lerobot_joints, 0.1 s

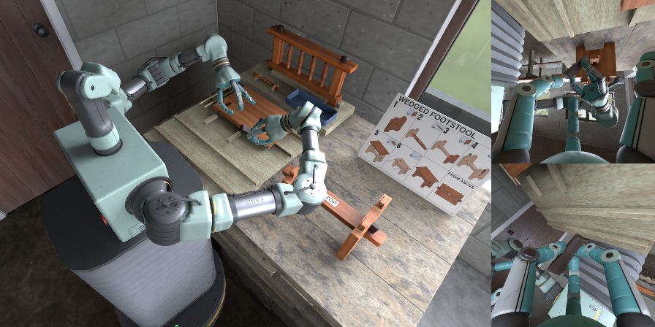R joints 81 27 -75 78 -84 99 -30, 490 -17 991, -39 65 -65, -71 -67 -24, 14, tips 0 -21 147, 9 7 145, -10 8 145. L joints 72 36 -49 94 -98 102 46, 490 71 1065, -16 -75 -64, 90 15 -40, 88, tips 0 103 135, 23 -13 147, -23 -13 147. Torso joints 336. Base. Camera -39 -584 1790, 42 47 -78, 77 -64 2
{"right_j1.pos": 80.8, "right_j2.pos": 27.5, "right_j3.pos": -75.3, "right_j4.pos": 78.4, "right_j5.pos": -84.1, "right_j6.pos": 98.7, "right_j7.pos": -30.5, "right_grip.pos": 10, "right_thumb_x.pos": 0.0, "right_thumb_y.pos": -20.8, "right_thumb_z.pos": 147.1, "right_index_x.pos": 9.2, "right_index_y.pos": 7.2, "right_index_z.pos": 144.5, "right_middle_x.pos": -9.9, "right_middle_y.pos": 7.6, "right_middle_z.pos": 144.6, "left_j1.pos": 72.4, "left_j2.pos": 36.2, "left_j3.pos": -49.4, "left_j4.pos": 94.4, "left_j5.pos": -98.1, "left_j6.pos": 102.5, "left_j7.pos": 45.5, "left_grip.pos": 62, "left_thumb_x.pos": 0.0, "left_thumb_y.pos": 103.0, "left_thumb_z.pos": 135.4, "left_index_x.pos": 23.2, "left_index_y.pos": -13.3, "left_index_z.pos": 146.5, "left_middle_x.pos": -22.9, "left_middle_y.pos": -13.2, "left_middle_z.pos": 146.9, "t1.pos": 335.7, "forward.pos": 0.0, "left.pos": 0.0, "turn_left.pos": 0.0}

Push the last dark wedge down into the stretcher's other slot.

{"right_j1.pos": 80.8, "right_j2.pos": 27.4, "right_j3.pos": -75.3, "right_j4.pos": 78.4, "right_j5.pos": -84.1, "right_j6.pos": 98.7, "right_j7.pos": -30.4, "right_grip.pos": 0, "right_thumb_x.pos": 0.0, "right_thumb_y.pos": -6.1, "right_thumb_z.pos": 140.5, "right_index_x.pos": 10.0, "right_index_y.pos": -2.6, "right_index_z.pos": 142.4, "right_middle_x.pos": -10.8, "right_middle_y.pos": -2.3, "right_middle_z.pos": 142.6, "left_j1.pos": 68.0, "left_j2.pos": 34.4, "left_j3.pos": -48.4, "left_j4.pos": 97.4, "left_j5.pos": -99.5, "left_j6.pos": 97.3, "left_j7.pos": 50.3, "left_grip.pos": 62, "left_thumb_x.pos": 0.0, "left_thumb_y.pos": 102.8, "left_thumb_z.pos": 135.6, "left_index_x.pos": 22.9, "left_index_y.pos": -13.7, "left_index_z.pos": 146.6, "left_middle_x.pos": -22.5, "left_middle_y.pos": -13.1, "left_middle_z.pos": 147.0, "t1.pos": 335.6, "forward.pos": 0.0, "left.pos": 0.1, "turn_left.pos": 0.0}
